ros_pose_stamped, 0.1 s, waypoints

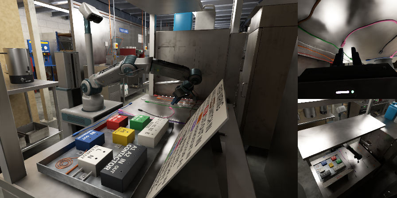R 623 105 61, -53 30 -79, -42 -90 -5, 22. Base. Camera 865 -839 356, -39 88 -28, 91 41 1
pose: {position: {x: 0.6231, y: 0.1046, z: 0.0609}, orientation: {x: -0.926, y: 0.197, z: 0.308, w: 0.094}}
gripper: {position: 0.0217}
base: {forward: 0.0000, left: 0.0000, turn_left: 0.000}

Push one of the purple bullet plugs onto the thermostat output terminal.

pose: {position: {x: 0.6399, y: 0.0792, z: 0.0659}, orientation: {x: -0.964, y: 0.060, z: 0.256, w: 0.047}}
